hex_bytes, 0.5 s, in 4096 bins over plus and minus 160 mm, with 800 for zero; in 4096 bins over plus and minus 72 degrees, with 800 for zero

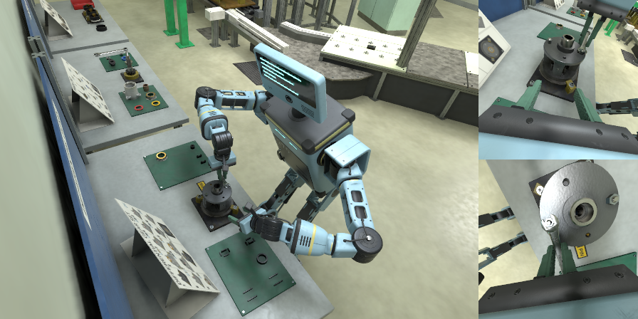R -27 1003 935, 1 100 -2, -91 1 -41, 14. L 45 1011 742, -54 51 67, 78 0 63, 64. Base. Camera 1134, 3 69 72, 100 -5 0

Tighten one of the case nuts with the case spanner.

81473B7FC8038099EDFFB8008008008008008006AA800800800
